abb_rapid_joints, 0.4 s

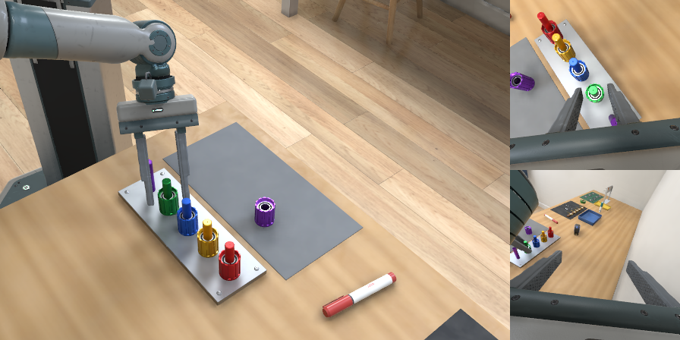R joints 22 -4 -13 118 46 -91 142, 587 66 341, 34 81 -47, 94 -33 11, 128. L joints 66 -20 136 127 -5 -79 65, 382 411 44, 46 19 -87, 37 -93 0, 49. Torso joints 896. Camera 1091 669 839, -71 -11 -70, -17 98 2
T_ROB_R: MoveAbsJ [22.3,-3.6,-12.9,117.6,46.3,-90.6,142.0], vmax, fine, tool0;
T_ROB_R: g_MoveTo 128.0;
T_ROB_L: MoveAbsJ [65.5,-19.9,136.4,126.9,-5.1,-79.3,64.6], vmax, fine, tool0;
T_ROB_L: g_MoveTo 49.2;
Set_torso [895.8];

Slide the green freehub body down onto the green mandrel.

T_ROB_L: MoveAbsJ [70.5,-20.6,133.9,135.6,-10.1,-84.2,65.2], vmax, fine, tool0;
T_ROB_L: g_MoveTo 80.2;
